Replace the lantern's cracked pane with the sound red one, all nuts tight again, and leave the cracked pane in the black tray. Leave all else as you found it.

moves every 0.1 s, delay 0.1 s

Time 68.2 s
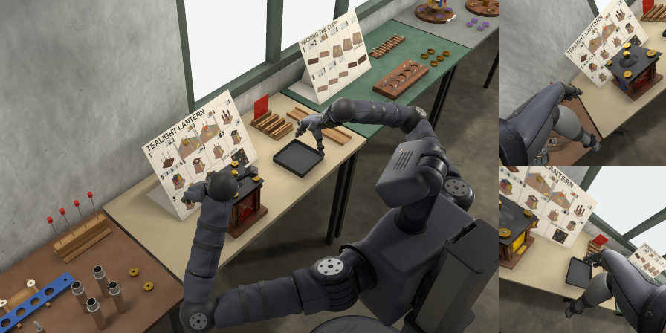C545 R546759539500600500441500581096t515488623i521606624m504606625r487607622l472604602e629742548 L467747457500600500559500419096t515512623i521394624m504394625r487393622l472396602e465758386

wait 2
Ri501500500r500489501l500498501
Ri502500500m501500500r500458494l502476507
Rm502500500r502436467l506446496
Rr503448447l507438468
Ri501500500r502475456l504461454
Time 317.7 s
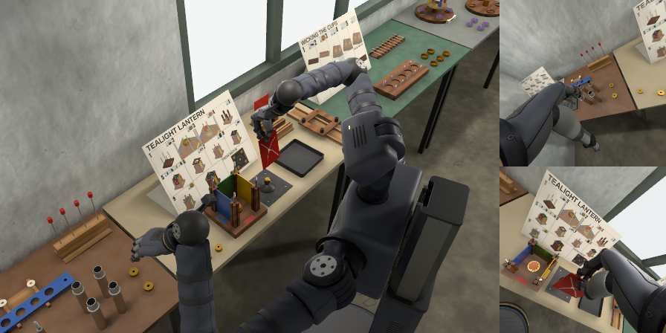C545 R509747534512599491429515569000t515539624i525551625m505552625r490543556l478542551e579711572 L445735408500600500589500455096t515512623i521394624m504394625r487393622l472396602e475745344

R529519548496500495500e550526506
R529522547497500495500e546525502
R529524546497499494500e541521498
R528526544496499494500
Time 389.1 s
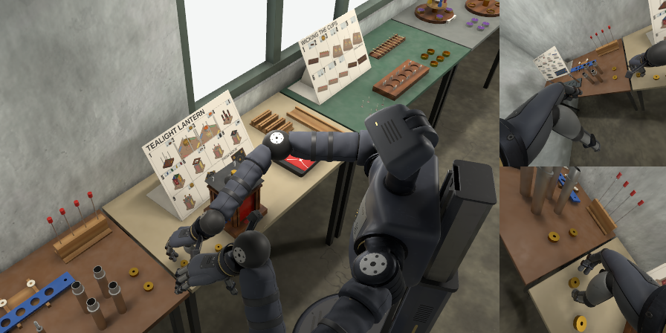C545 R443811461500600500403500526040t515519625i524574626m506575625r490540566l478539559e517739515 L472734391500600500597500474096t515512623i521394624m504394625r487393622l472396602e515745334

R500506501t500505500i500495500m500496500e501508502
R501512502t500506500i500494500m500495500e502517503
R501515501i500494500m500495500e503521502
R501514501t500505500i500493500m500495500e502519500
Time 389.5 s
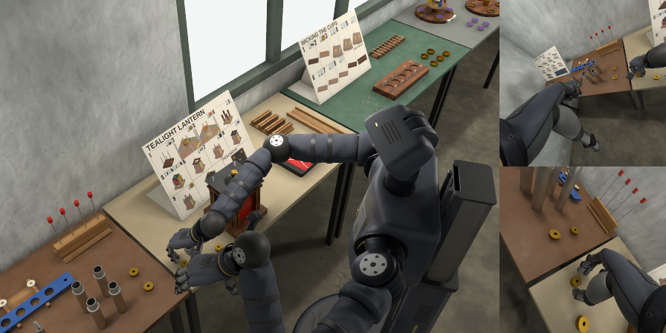C545 R443814462500600500403500525032t515524625i524569626m506571625r490540566l478539559e517743515 L472734391500600500597500474096t515512623i521394624m504394625r487393622l472396602e515745334

R501510500t500505500i500494500m500495500e502513500
Rt500505500i500493500m500495500
Rt500505500i500493500m500495500
Rt500502500i500497500m500495500
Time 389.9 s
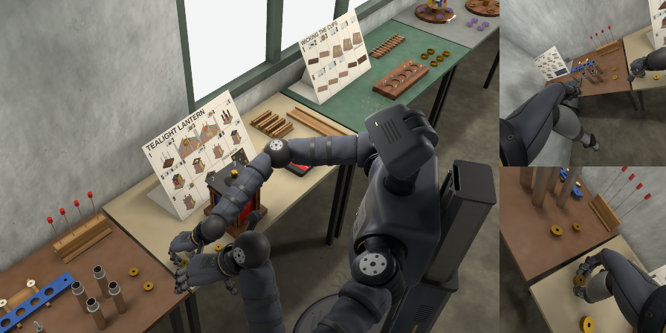C545 R443817461500600500403500526020t515529625i524563626m506565625r490540566l478539559e518748515 L472734391500600500597500474096t515512623i521394624m504394625r487393622l472396602e515745334

Rt500500499i500499499m500495500
Rt500504499i499495499m500499500
Rt501510497i499493498m500498498r500500499l501500499
Rt501513497i499492498m500497498r500500497l501500497
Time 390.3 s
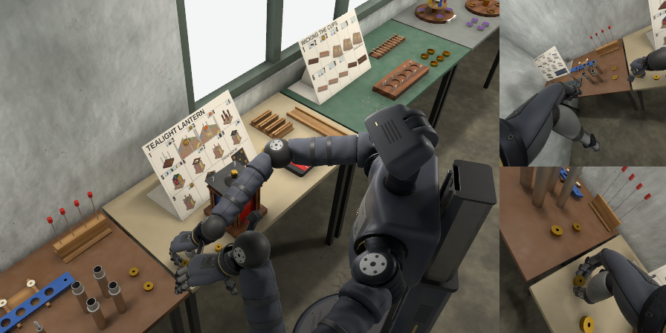C545 R443817461500600500403500526019t515528625i524561626m506562626r490540566l478539559e518748516 L472734391500600500597500474096t515512623i521394624m504394625r487393622l472396602e515745334

hold
R500499501r500500497
R500493500r500500497l501501498e501501503
R500485501500498500500l501501498e501503506
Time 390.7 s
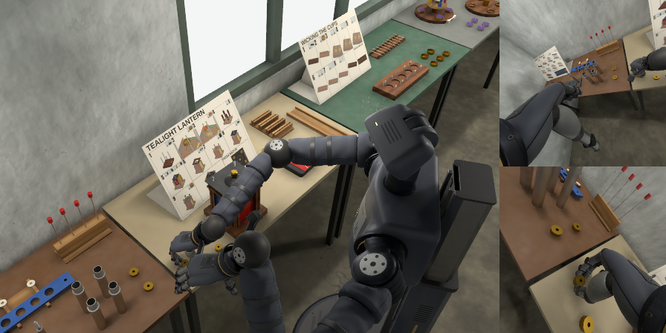C545 R443817462500600500403500526017t514529624i524560626m506562625r490540562l479539556e518748516 L472734390500600500597500474096t515512623i521394624m504394625r487393622l472396602e515745334

R505476505500489500500r500500497l500500498e503493522
R510467510500477500500m500496498r500500497l500500498
R518460517500466500500
R525456523500459500500t502513497i498492498m500495498r500501498l500501498
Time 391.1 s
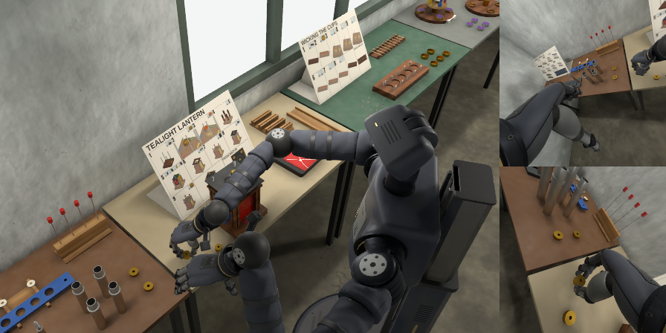C545 R446806464500600500400500502017t514529624i524560626m506562625r490540559l479540554e520746525 L472734390500600500597500474096t515512623i521394624m504394625r487393622l472396602e515745334

R529456526499456500500t503514496i498492497l500501498
R531457527499456499500t503515496i498491497m500494498
R532460528500457499500r499501499l500501499
R532461528500457499500l500501499
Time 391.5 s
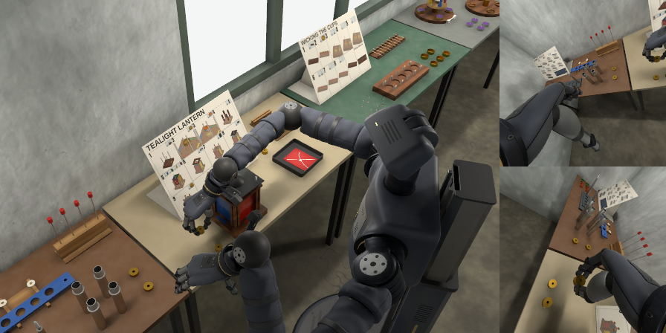C545 R459787476500600501418500442016t515530624i524560626m506562625r490541557l479541552e529737548 L472734391500600500597500474096t515512623i521394624m504394625r487393622l472396602e515745334

R534462530499456499500
R536463532499455499500r500501499e517498520
R535468531499457499500e512496514
R533474529499460499500e507497509
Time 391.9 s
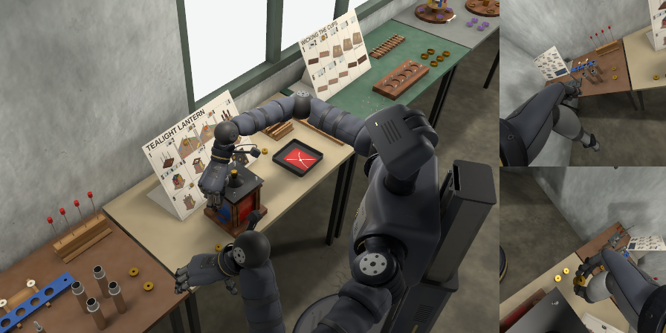C545 R473772489499600501469500405016t515530624i524560626m506562625r490542556l478542551e539736560 L472734391500600500597500474096t515512623i521394624m504394625r487393622l472396602e515745334

R526487523500468499500e504501504
R518500516500477499500e502504502
R510505508500487498500
Rt502513497i498492498m500495498r500501500
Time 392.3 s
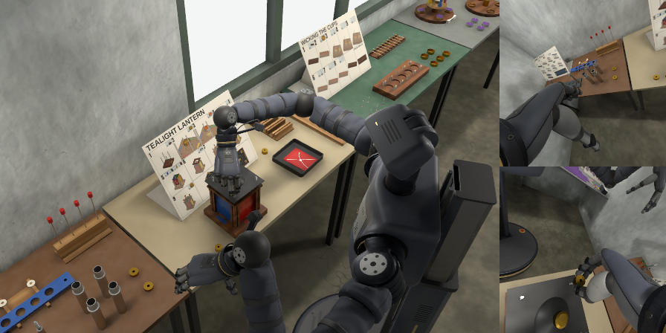C545 R483768497499600500511500401016t515530624i524560626m506562625r490542556l478542551e542736563 L472734391500600500597500474096t515512623i521394624m504394625r487393622l472396602e515745334

R501500500500499499500t502511497i498493498m500496498
hold
R500500500
R500503500
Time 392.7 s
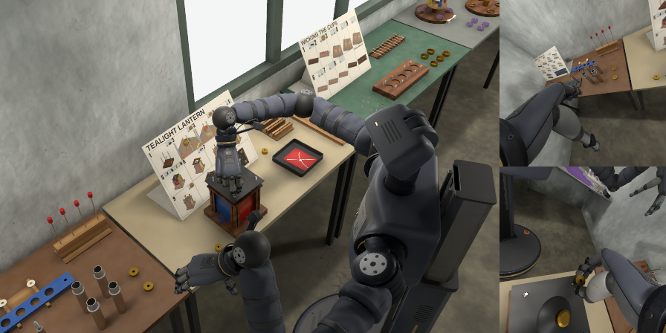C545 R484768498500600499513499401017t515529625i524560626m506562625r490543556l478542551e541736563 L472734391500600500597500474096t515512623i521394624m504394625r487393622l472396602e515745334

R500505499
R500507498
R500507499
R500509500
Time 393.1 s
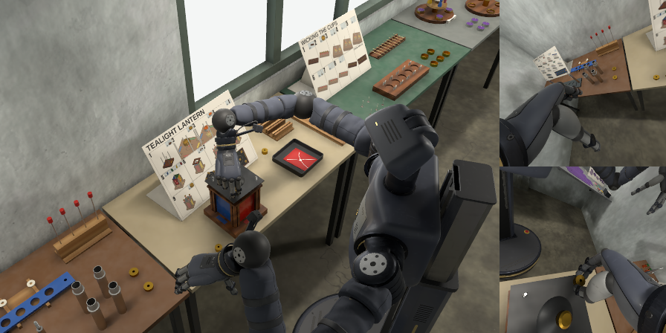C545 R484770497500600500513500401017t515529625i524560626m506562625r490543556l478542551e541737563 L472734391500600500597500474096t515512623i521394624m504394625r487393622l472396602e515745334

R500510500
R500507500500504500500
R500502500501511500500
R500500500501522500500
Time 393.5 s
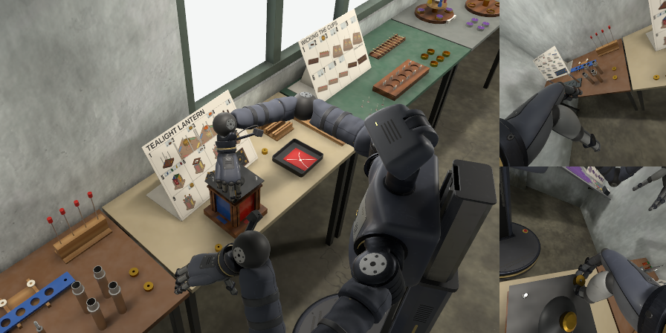C545 R483774497500600500508500400017t515529624i524560626m506562625r490543556l478542551e542739563 L472734391500600500597500474096t515512623i521394624m504394625r487393622l472396602e515745334

R500500501500531501500e519493517
R499500501500539501500
R499501501500543500500
R499501501500545500500t502514496i499492497
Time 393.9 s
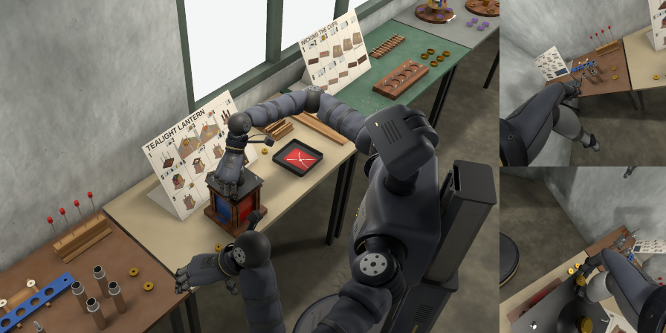C545 R483774497500600501460501408017t515530624i524560626m506562625r490543556l478542551e549736569 L472734390500600500597500474096t515512623i521394624m504394625r487393622l472396602e515745334

R499501502500545500500t502515496i499491497m499495498
R499501502499545500500
R499500502500545501500
R499500502500546500500
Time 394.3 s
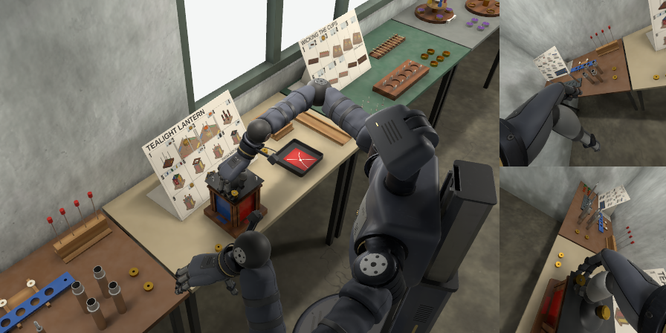C545 R483774497501600500412500452016t515530624i525560626m506561624r490543556l478542551e554732573 L472734390500600500597500474096t515512623i521394624m504394625r487393622l472396602e515745334

R498501502500549500500i497490497
R498501502500553500500
R499501503501558500500
R499501503501560500500e462486460
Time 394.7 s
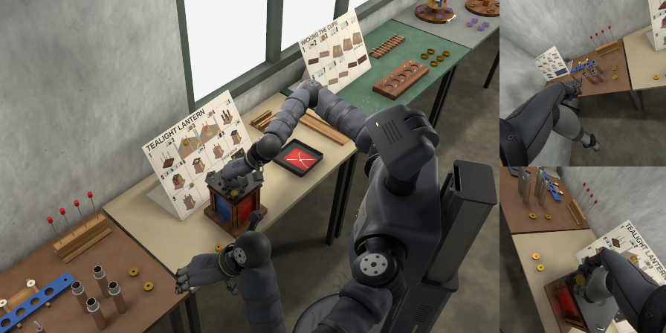C545 R483774498500600499403500525016t515530624i525560626m505561624r490543556l478542551e546729567 L472734390500600500597500474096t515512623i521394624m504394625r487393622l472396602e515745334

R500501503501560499500m501498500e467468456
R501501503501560499500e474452451
R501501503501560499500e481448448
R501501503501561499500e487453447
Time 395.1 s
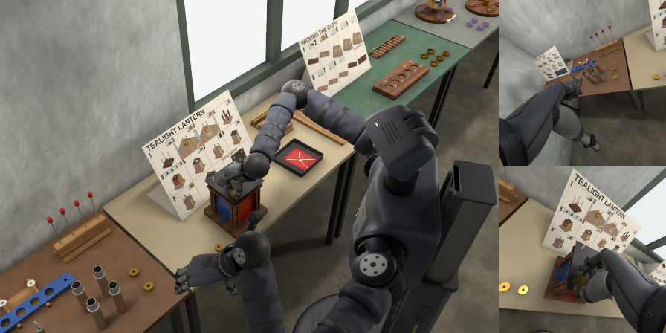C545 R483774498499600499458500591016t515529625i525559626m506560625r490543556l478542551e532716548 L472734390500600500597500474096t515512623i521394624m504394625r487393622l472396602e515745334

R502501503500559499500e491466452
R502500503500548499500e493485468
R502500503500534499500e495496481
R501501503499518499500
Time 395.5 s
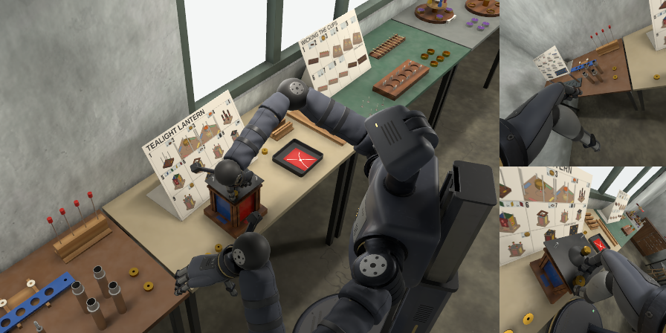C545 R484774498499600501532500595016t514528625i524559626m506560625r490543556l478542551e527702530 L472735390500600500597500474096t515512623i521394624m504394625r487393622l472396602e515745334

hold
R502500502t505517496i498494498
hold
R500500501500500500500
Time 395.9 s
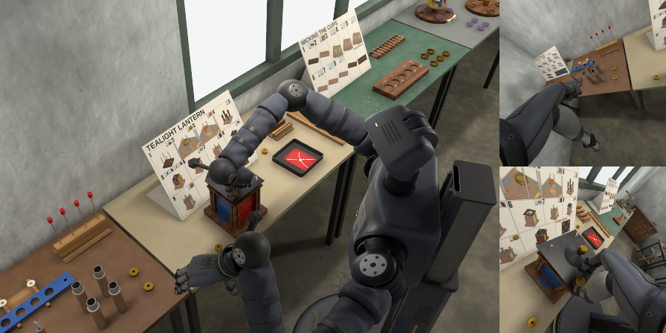C545 R484774498499600500541500591016t514528625i524558626m506560625r490543556l478542551e527702528 L472734390500600500597500474096t515512623i521394624m504394625r487393622l472396602e515745334

hold
hold
hold
R501501502499497499500t504514496i499494498
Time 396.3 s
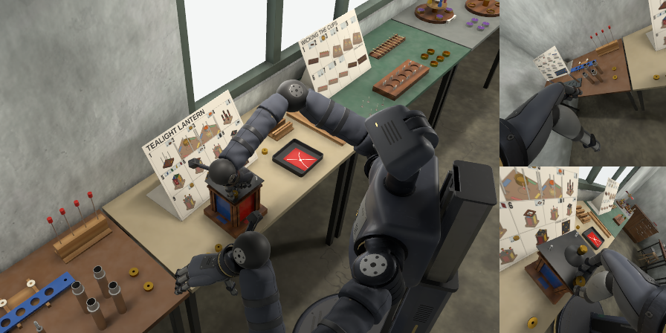C545 R483774498499600501541500591016t514528625i524559626m506561625r490543556l478542551e527702527 L472734390500600500597500474096t515512623i521394624m504394625r487393622l472396602e515745334

R502501503499493499500t502506499i500498499m500499500
R502501503499484499500t500499500i500501500m500501500
R501501502499473499500t499499500i500502500m500502500
R501501501500461499500t499499499i500504500m500504500
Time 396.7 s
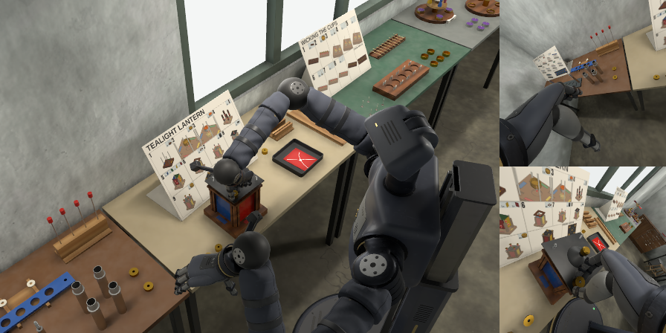C545 R484774498499600500525500597020t516525625i524559626m506561625r490543556l478542551e528701529 L472734390500600500597500474096t515512623i521394624m504394625r487393622l472396602e515745334

R501501500500451499500t499498499i500505500m500505500e515488521
R502500499500446499500i500509500m500505500r500499502l500499503
R502500499499445499500t499500499i500507500r500498506
R501500499499446499500t500502500i500504500m500502500r500499505l501498506e525498537
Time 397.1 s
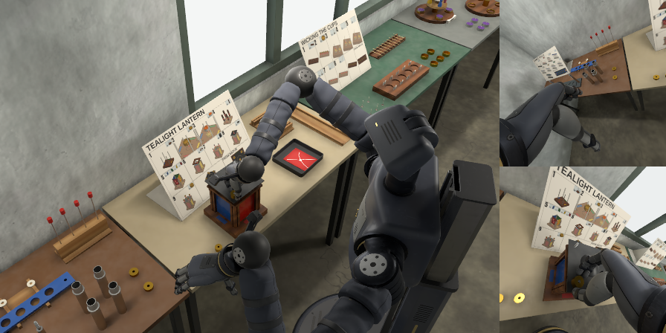C545 R484774499500600501455499589029t515522625i524566626m506566625r490542557l478541552e534697538 L472734390500600500597500474096t515512623i521394624m504394625r487393622l472396602e515745334

R500500499500446500500t500503500r500499503l500499503
R500499499500446500500r500500502l500500503e531508543
R500500499499446500500r500500502l500500502
R500500499499449500500r500500502e529515536
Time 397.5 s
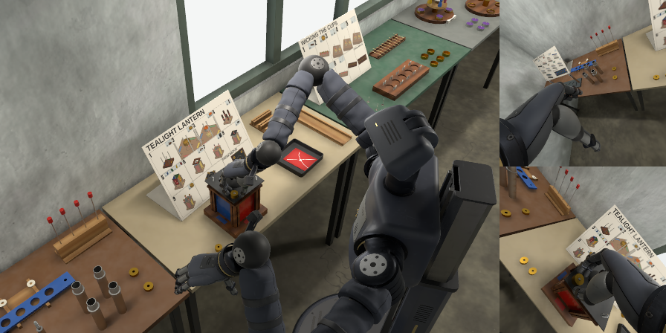C545 R484774498500600501405500530028t515525624i524568626m506568625r490541562l478540557e545698554 L472734390500600500597500474096t515512623i521394624m504394625r487393622l472396602e515745334

R500500500499453500500r500500502e525509526
R500499500499457500500r500500502l500500501
R499499499499462500500
R499500499499465500500r500499501
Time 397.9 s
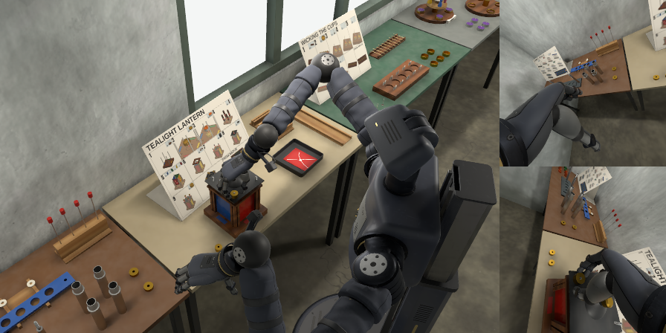C545 R484774498500600501407501463028t515525624i524568626m506568625r490541565l478540558e555703566 L472734391500600500597500474096t515512623i521394624m504394625r487393622l472396602e515745334

R499500500499465500500r500499501l501500501e500530512
R499500500499464500500e495544512
R499500500499463500500l501499501e490549507
R499500501500458500500e482548497
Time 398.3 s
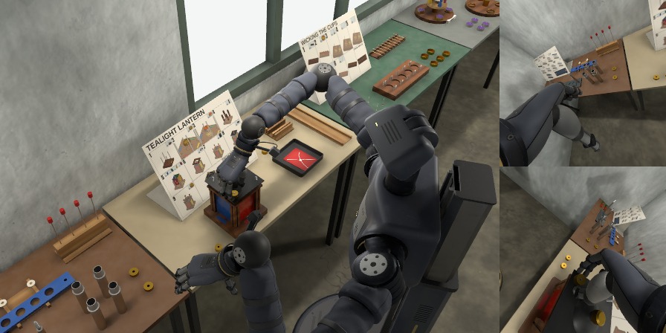C545 R484774498500600501438501422028t515525624i524568626m506568625r490540566l479540559e555716571 L472734391500600500597500474096t515512623i521394624m504394625r487393622l472396602e515745334

R500500500500451500500
R500500499499454500500
R500500499499463500500
R500500499500477500500
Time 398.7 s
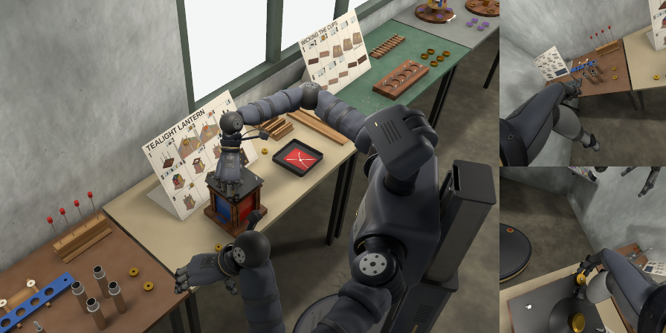C545 R484774498500600500492500400028t515525624i524568626m506568625r490540566l479539560e546731567 L472734391500600500597500474096t515512623i521394624m504394625r487393622l472396602e515745334

R500500500501490500500
hold
hold
Rt500501500i500498500
R500500500500501500500t500505500i500494500m500496500
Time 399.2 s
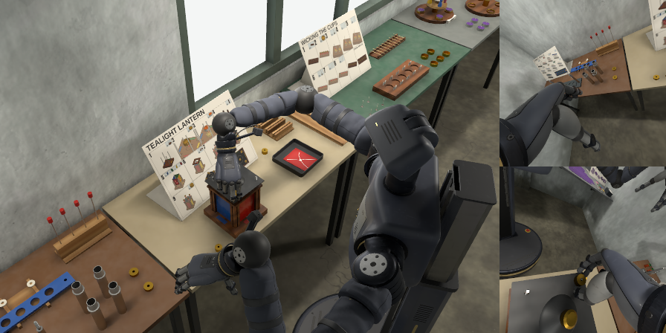C545 R484774498500600500513500401028t515525624i524568626m506568625r490540566l479539560e542733564 L472734391500600500597500474096t515512623i521394624m504394625r487393622l472396602e515745334

Ri500494500
R500500500500502500500t500505500i500494500m500496500
R500500500500503500500t500505500i500498499
R500500501500504500500t500503499i499497499
